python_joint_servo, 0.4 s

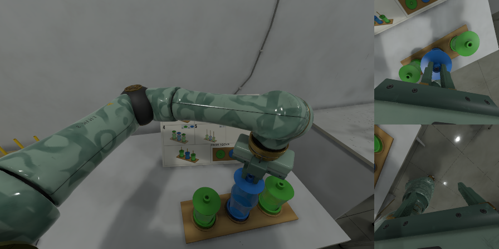R joints 65 83 -33 141 153 -136 111, 324 -336 235, 0 -1 -100, -4 -100 1, 102. L joints 100 12 -82 102 123 -120 125, 464 -5 195, 13 0 -99, -8 -100 -1, 19. Torso joints 248. Base. Head 27 37. Camera 182 39 541, 71 36 -60, 46 -89 0
right.servo_j([1.130, 1.446, -0.576, 2.456, 2.678, -2.369, 1.934])
right.gripper.move(0.102)
left.servo_j([1.742, 0.217, -1.440, 1.776, 2.145, -2.091, 2.173])
left.gripper.move(0.019)
torso.move(0.248)
base.move(0.000, 0.000, 0.000)
head.move(0.473, 0.648)

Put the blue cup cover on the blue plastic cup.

right.servo_j([1.128, 1.447, -0.574, 2.456, 2.676, -2.366, 1.931])
left.servo_j([1.725, 0.206, -1.443, 1.763, 2.119, -2.079, 2.159])
left.gripper.move(0.009)
